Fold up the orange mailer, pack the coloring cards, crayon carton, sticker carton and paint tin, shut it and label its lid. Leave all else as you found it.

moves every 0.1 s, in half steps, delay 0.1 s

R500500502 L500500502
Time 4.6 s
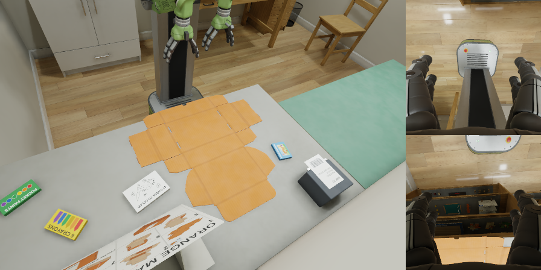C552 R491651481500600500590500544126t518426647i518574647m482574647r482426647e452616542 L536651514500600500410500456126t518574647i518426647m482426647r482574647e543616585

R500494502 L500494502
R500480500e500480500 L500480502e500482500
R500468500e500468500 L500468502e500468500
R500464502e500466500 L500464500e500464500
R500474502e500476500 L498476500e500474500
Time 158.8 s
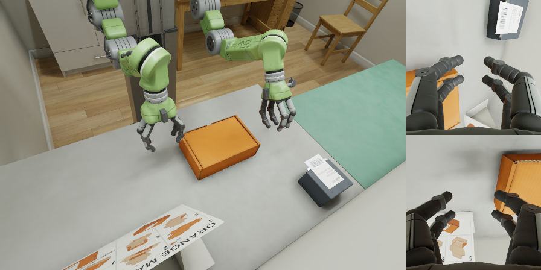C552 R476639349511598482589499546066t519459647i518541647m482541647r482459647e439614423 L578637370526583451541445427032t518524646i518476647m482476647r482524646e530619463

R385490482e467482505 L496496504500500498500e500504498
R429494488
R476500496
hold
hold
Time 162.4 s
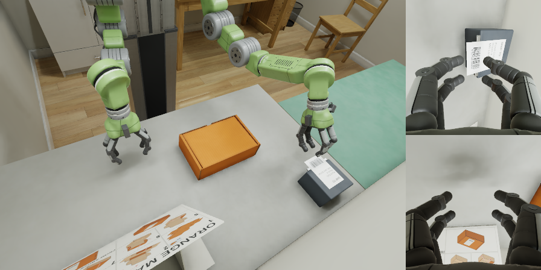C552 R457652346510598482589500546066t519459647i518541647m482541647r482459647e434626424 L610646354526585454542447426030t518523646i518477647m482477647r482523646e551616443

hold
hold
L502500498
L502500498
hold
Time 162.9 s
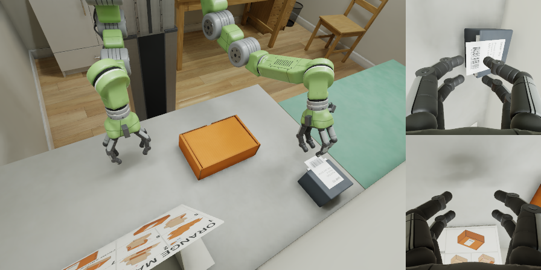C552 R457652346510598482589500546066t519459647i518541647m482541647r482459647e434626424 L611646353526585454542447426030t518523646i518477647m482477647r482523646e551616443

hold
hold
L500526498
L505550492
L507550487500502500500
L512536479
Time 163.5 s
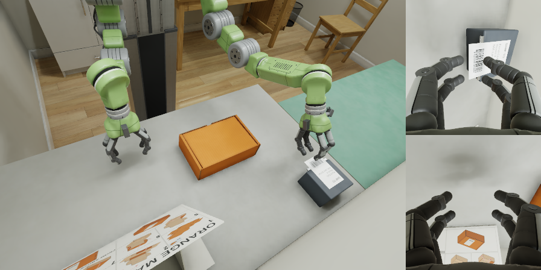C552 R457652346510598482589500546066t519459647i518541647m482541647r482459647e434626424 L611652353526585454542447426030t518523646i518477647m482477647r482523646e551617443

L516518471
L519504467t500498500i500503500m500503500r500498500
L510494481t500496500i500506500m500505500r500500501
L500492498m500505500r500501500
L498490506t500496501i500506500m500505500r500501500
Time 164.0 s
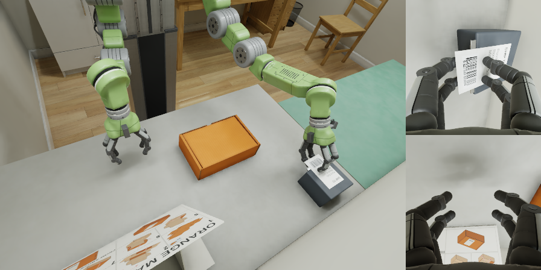C552 R457652345510598482589500546066t519459647i518541647m482541647r482459647e434626424 L615657345526585454541447426024t518520646i518481647m482480647r482523647e555612438

L498490506t500496501i500506500m500505500
L498490506t500496500i500506500m500505500
L496492506t500494500i500506500m500505500
L496492506t500494500i500506500m500505500
L498492506t500495500i500506500m500505500
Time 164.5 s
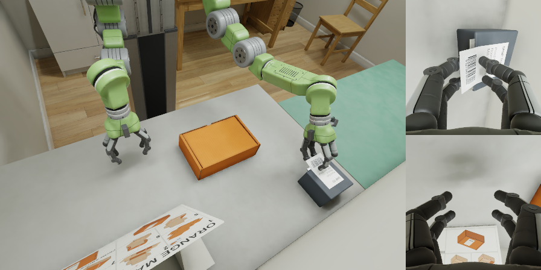C552 R457652346510598482589500546066t519459647i518541647m482541647r482459647e434626424 L614655346526585454541447426009t518513647i518488647m482487647r482524647e554613438

L498490506t500494500i500504500m500505500
L498490506t500494500i500500499m500505500
L498492506t500495500i500499499m500506500
L498490504t500497498i500508497m500504498r500494499
L498480502t500495496i500515494m500508495r500489497
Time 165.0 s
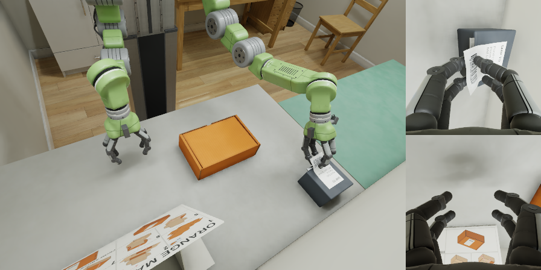C552 R457652345510598482589500546066t519459647i518541647m482541647r482459647e434626424 L614653347526585454541447426000t518506647i518490647m482494647r482523647e554613439

L500468498t500494496i500517493m500510494r500486496
L502462496t500492496i500513495
L502458496t500490496
L502454494r500496498
L502448494r500496499
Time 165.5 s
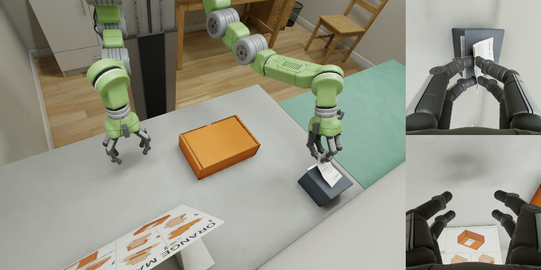C552 R457652346510598482589500546066t519459647i518541647m482541647r482459647e434626424 L615644346526585454541447426000t518507646i518495646m482500643r482514644e555607437

L502438494
L502434494
L502454498
hold
hold
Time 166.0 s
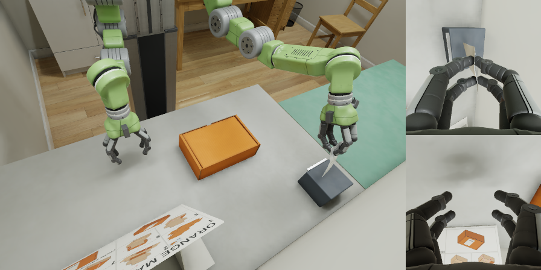C552 R457652346510598482589500546066t519459647i518541647m482541647r482459647e434626424 L616631344526585454541447426000t518507647i518495647m482500643r482514644e557600434

hold
L498498502
hold
L496496502
hold
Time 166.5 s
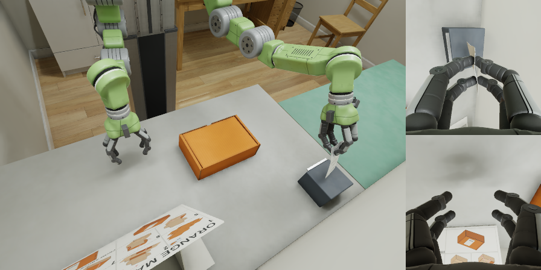C552 R457652346510598482589500546066t519459647i518541647m482541647r482459647e434626424 L616631344526585454541447426000t518507647i518495647m482500643r482514644e557600434

hold
L500498504
hold
L490498505
L449498516498502498500
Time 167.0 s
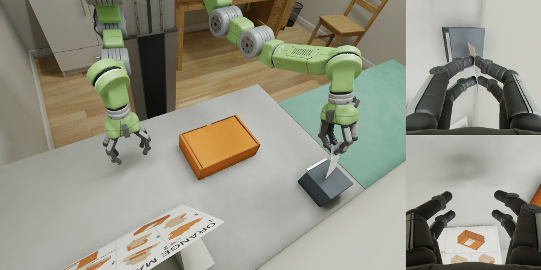C552 R457652346510598482589500546066t519459647i518541647m482541647r482459647e434626424 L615630344526585454541447426000t518507647i518495647m482500643r482514644e557600434

L404498526497504494500
L381498532497506494500
L377496534497506494500
L381498532499506494500
L381500530498506496500
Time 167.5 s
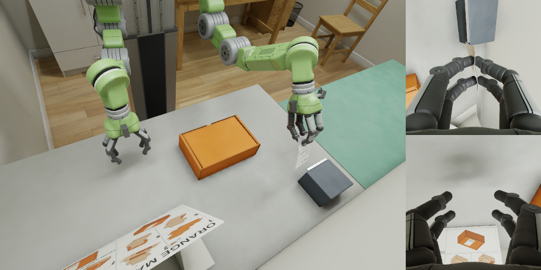C552 R456652346510598482589500546066t519459647i518541647m482541647r482459647e434626424 L585630352529581449534441426000t518507647i518495647m482500643r482514644e539618445

L381500530498506496500
L383498532498506496500
L381498532496506496500r500495498
L381498532497506494500
L381498532499506494500
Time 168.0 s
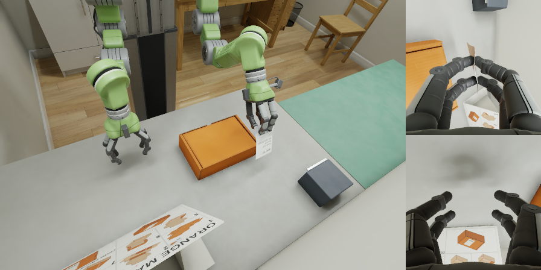C552 R457652345510598482589500546066t519459647i518541647m482541647r482459647e434626424 L556629359530578445527437427000t518507647i518495647m482500643r482514644e525626454

L381498532499506494500
L381498532499506494500
L389504531496504496500
Re500502498 L432528522498502498500e479512534
L475552512
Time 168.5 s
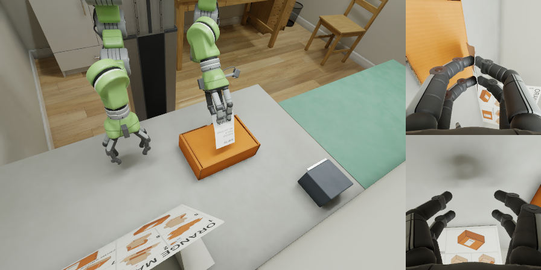C552 R456652346510598482589500546066t519459647i518541647m482541647r482459647e434626423 L525631368532574441520434428000t518507647i518495647m482500643r482513644e511631466

L495560510
L495556514
L492548519
L492544521t500491496
L492540519
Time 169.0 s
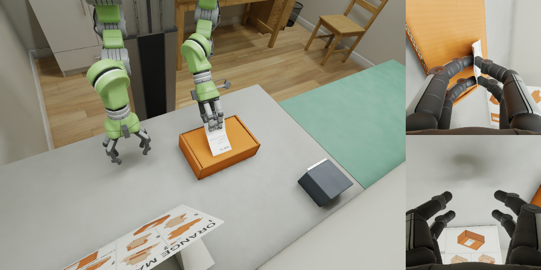C552 R457652345510598482589500546066t519459647i518541647m482541647r482459647e434626423 L523646371532574441520434427000t518506646i518495647m482500643r482513644e512638474

L493536515t500494497i500509496m500504498r500497499
L495522510t500498499i500503499m500501500r500499500
Lt500501500i500499500m500499500r500501500
Lt500501500m500499500r500501500
Lt500502500i500498500m500498500r500502500
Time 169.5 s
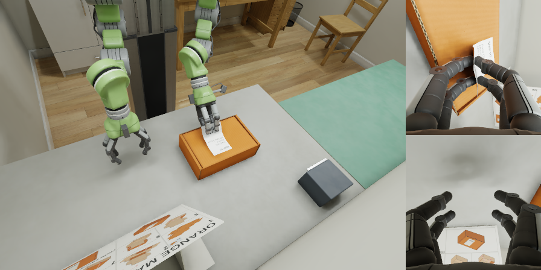C552 R457652345510598482589500546066t519459647i518541647m482541647r482459647e434626423 L522651373532574441520434427000t518508647i518494647m482499643r482515644e512640478

Lt500503500i500497500m500497500r500503500
Lt500507500i500492500m500492501r500506501
Lt500512500i500483499m500484502r500513501
Lt500515500i500477499m500480503r500517502
Li500479498m500483502r500513501
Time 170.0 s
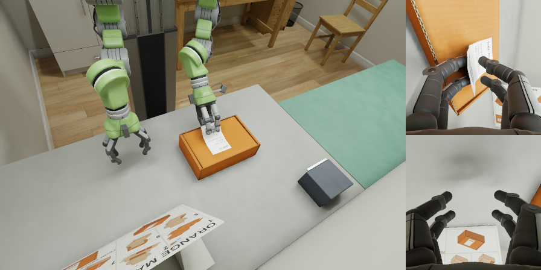C552 R457652346510598482589500546066t519459647i518541647m482541647r482459647e434626423 L522651373532574441520434427025t518520647i518479646m482485645r482526646e512640478

Li500484498r500506501
hold
Li500496500m500496501r500498501
Li500500501r500496500
Li500502502m500496501r500495500
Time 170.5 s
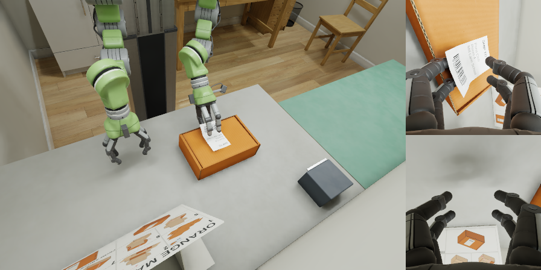C552 R457652345510598482589500546066t519459647i518541647m482541647r482459647e434626423 L522651373532574441520434427045t518526647i518465645m482476646r482532647e512640477

Li500503502r500495500
Li500504502m500496501
Li500505501m500495500r500498500
Li500505500
R502498502 Li500505500
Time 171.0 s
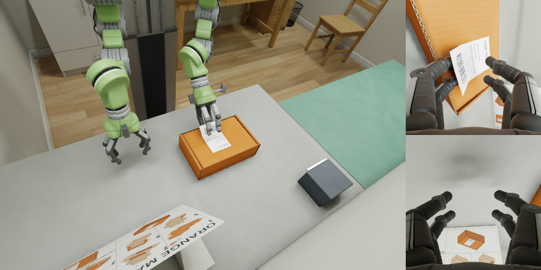C552 R457652345510598482589500546066t519459647i518541647m482541647r482459647e434626423 L522651373532574441520434427039t518526647i518471647m482476646r482526647e512640477

hold
R502498502 Li500503500m500494501
Li500503500
hold
Lm500493501
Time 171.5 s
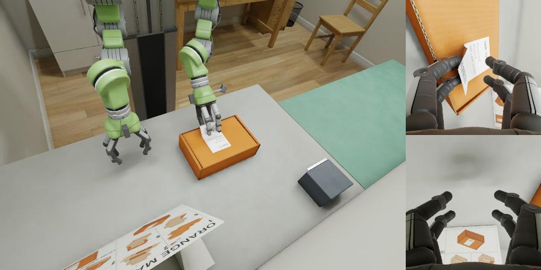C552 R457652345510598482589500546066t519459647i518541647m482541647r482459647e434626423 L522651373532574441520434427035t518526647i518475647m482475646r482526647e512640477

L502498496511498507500i500501499
L505494484530492523500i500500499
L508494479545488534500
L509498483553486537500m500500501
L509502489557486537500m500504500
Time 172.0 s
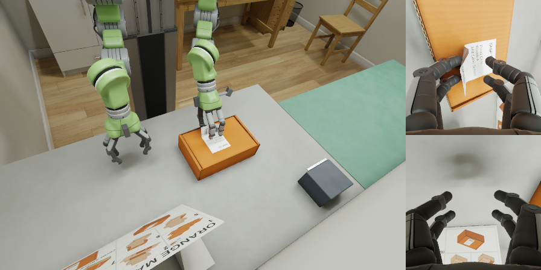C552 R457652345510598482589500546066t519459647i518541647m482541647r482459647e434626423 L523651370517594470538465414035t518526647i518475646m482469647r482526647e514627458

L507506493561488535500
L504510496554492531500i500499500
L504514498538496521500m500502499
L502514502521498512500
L501512506510500505500
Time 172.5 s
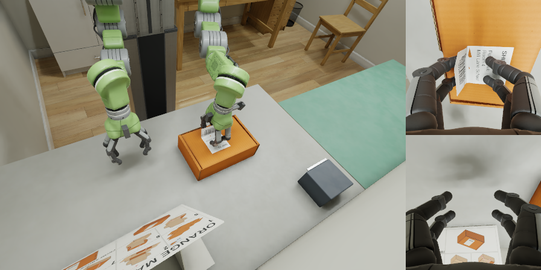C552 R457652345510598482589500546066t519459647i518541647m482541647r482459647e434626424 L524653368495599511547513412036t518526646i518474646m482474647r482525646e520607437

L499508508500500500500
L499498510490500495500r500501500
L499494510488500495500t500507500i500493500m500494500r500507500
L500494506t500512500i500486500m500488500r500512500
Lt500516500i500478500m500484500r500516500
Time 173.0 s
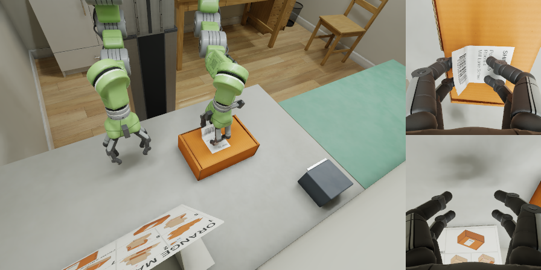C552 R457652346510598482589500546066t519459647i518541647m482541647r482459647e434626423 L523653369497600506547507412048t518532647i518469646m482469646r482531647e519610440

Li500479499m500487500r500513500
Li500484499
Li500490499
L500496506496500498500t500501500
L495490514491500493500i500497499m500499500
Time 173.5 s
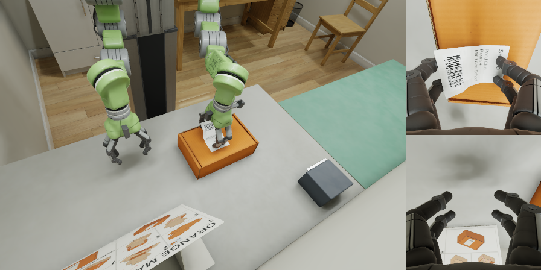C552 R457652345510598482589500546066t519459647i518541647m482541647r482459647e434626423 L523653369497600506547507412078t518543647i518449646m482456646r482544647e519610440

L495490516489500493500i500501500
L497494510i500507501
Li500508501
Li500507501
hold
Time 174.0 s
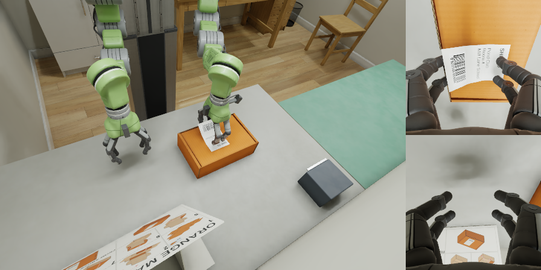C552 R457652345510598482589500546066t519459647i518541647m482541647r482459647e434626423 L523651371501600500547500412074t518544647i518454647m482456646r482544647e518612444

Li500502500
hold
L502498504
L504498504
hold
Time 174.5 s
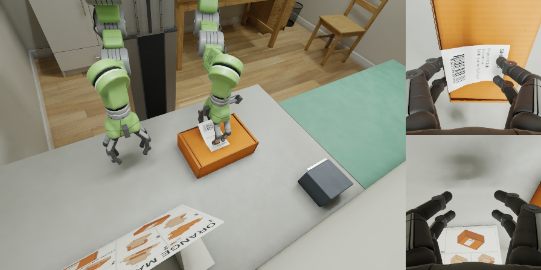C552 R457652345510598482589500546066t519459647i518541647m482541647r482459647e434626423 L523651371500600500547500412072t518544647i518456647m482456646r482544647e518612444

hold
hold
hold
L490500521
Re500502498 L483496535500498500500e493496532
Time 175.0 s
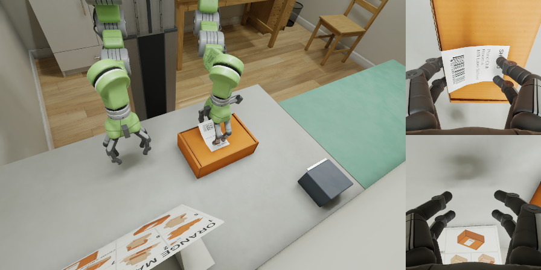C552 R457652345510598482589500546066t519459647i518541647m482541647r482459647e434626423 L522651372500600500547500412072t518544647i518456647m482456646r482544647e517613446

L490478521
L502462496
L514482477500500500500
L519510469498500500500
L514514479
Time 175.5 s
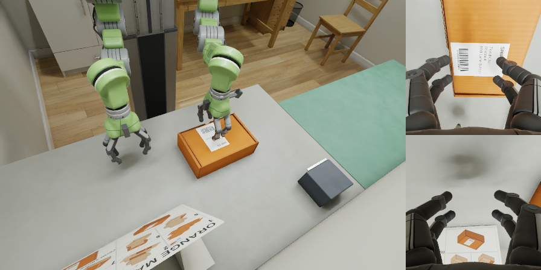C552 R457652346510598482589500546066t519459647i518541647m482541647r482459647e434626423 L523648372501600500548500412072t518544647i518456647m482456646r482544647e517608446

hold
hold
hold
L500518506
L500538504498498500500
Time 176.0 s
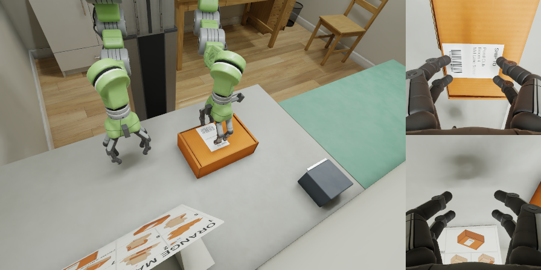C552 R457652346510598482589500546066t519459647i518541647m482541647r482459647e434626423 L524650370501600499548499412072t518544647i518456647m482456646r482544647e518611444

L500538502
L500528502
L500518506
L500518506
Lm500500501
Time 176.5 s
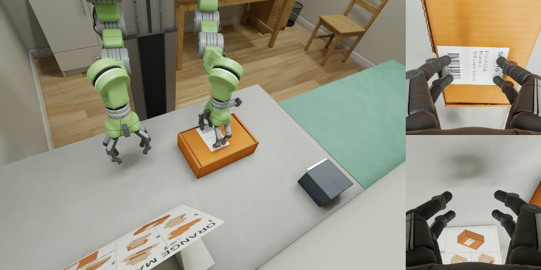C552 R457652346510598482589500546066t519459647i518541647m482541647r482459647e434626423 L524655370501600497549497413071t518544647i518457646m482457646r482544646e518615445

Li500499501m500499501
L500518504r500501501
Li500499501
L498514506
L495494514504502500500
L488476523508502503500r500501502
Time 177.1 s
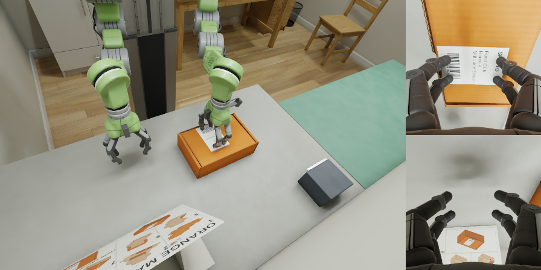C552 R457652346510598482589500546066t519459647i518541647m482541647r482459647e434627423 L524654370501600498548498413071t518544647i518457647m482456647r482545646e518614445

L479476540510500505500r500499501
L471492556510500505500r500499500
L480514543r500499499
L493528517
L500522504
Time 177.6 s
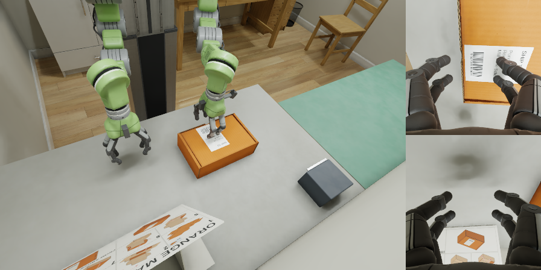C552 R457652346510598482589500546066t519459647i518541647m482541647r482459647e434626423 L518654380498600504548504412072t518544647i518456647m482456647r482544647e516614451

hold
Le502478500
L500512502
Lr500502501
Lt500502500
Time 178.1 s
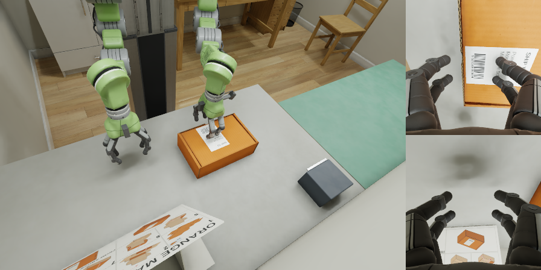C552 R457652346510598482589500546066t519459647i518541647m482541647r482459647e434626423 L519654379499600503548503412071t518543646i518456647m482456647r482542646e516613451

L500508504t500504500i500498499m500498499r500505501
L500488504t500511500i500493499m500493499r500512501
L500464502t501518500i500487500m500487500r500520501
L500444500t500515500i500486500m500486500r500519500
L508446505t500508500i500490500m500490500r500509499
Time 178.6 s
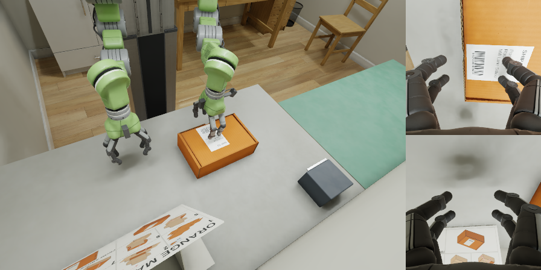C552 R457652345510598482589500546066t519459647i518541647m482541647r482459647e434626423 L518648379498600504548505412099t519559647i518444647m482444647r482560647e516608450

L549476514496500498500r500501500e517472513
L595508522493500493500t500499500r500498500
L613520536491500493500
L613514545491500493500e529540541
L608504555491500491500
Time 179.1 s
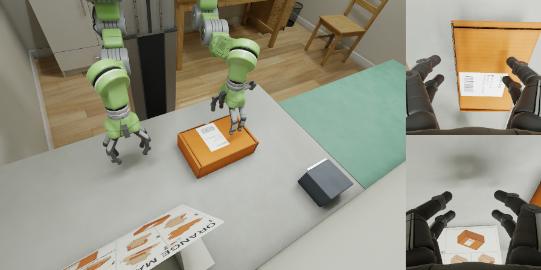C552 R457652345510598482589500546066t519459647i518541647m482541647r482459647e434626423 L542647386502600498548497412105t518560647i518440647m482440647r482561647e523609459

L603498563493498489500
L599490566493498489500
L598488572493500491500
L598486574493500491500
L594484574495500492500
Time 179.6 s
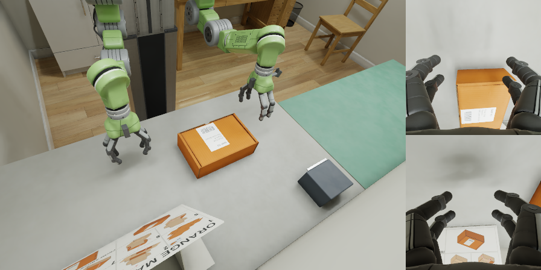C552 R457652346510598482589500546066t519459647i518541647m482541647r482459647e434627423 L570645404510599489548486413105t518560647i518440647m482440647r482561647e528614472

L594482572497500492500
L589484566497500492500
L555490541
L519496516
L500498502500500498500
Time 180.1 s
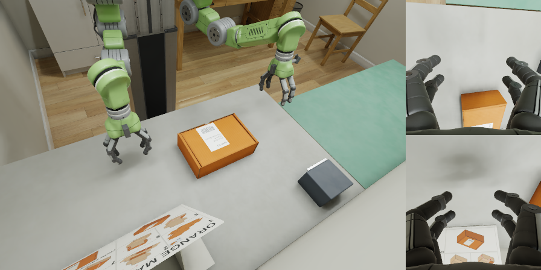C552 R457652346510598482589500546066t519459647i518541647m482541647r482459647e434627423 L588642417514598486547481414105t518560647i518440647m482440647r482561647e532615476

hold
hold
hold
hold
hold
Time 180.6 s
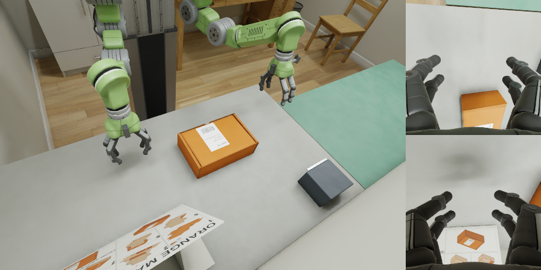C552 R457652346510598482589500546066t519459647i518541647m482541647r482459647e434627423 L587642417515598486547481414105t518560647i518440647m482440647r482561647e531615476

hold
hold
hold
hold
hold
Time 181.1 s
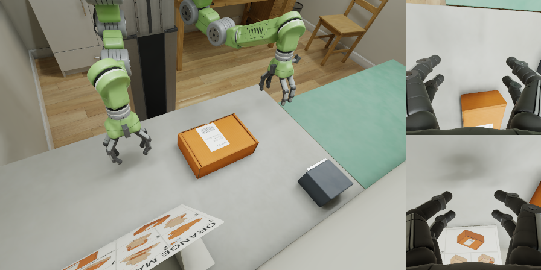C552 R457652345510598482589500546066t519459647i518541647m482541647r482459647e434627423 L587642417515598486547481414105t518560647i518440647m482440647r482561647e531615476

done
